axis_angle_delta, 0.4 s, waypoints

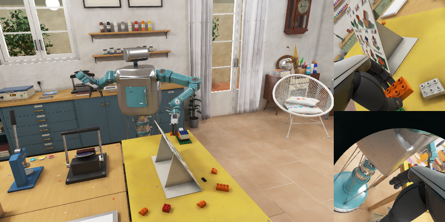R 102 -398 290, 1 0 -100, 0 100 0, 96, tips 15 -12 123, 21 106 124, 4 106 125. L 476 368 99, 1 0 -100, -100 -8 -1, 27, tips 15 -25 124, 22 -67 126, 4 -67 125. Base. Camera 1879 526 756, -94 -14 -33, -13 99 -5

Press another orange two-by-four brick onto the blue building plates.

right position: 0.0 0.0 0.0; thumb: 0.0 0.0 0.0; index: 0.0 0.0 0.0
left position: -7.2 5.8 0.5; rotation: 0.01 0.03 1.00 12.6; gripper: 1.2; thumb: 0.1 -1.5 -0.3; index: 0.0 0.9 -0.2; middle: 0.0 0.5 -0.1
base: 0.0 0.0 0.0
